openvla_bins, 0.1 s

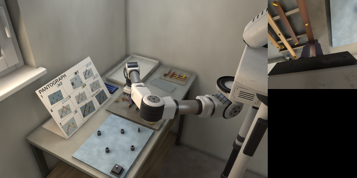R -10 71 1338, -1 81 58, -53 49 -69, 17. Camera 928, 1 -81 -59

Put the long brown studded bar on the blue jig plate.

120 134 114 128 134 133 20
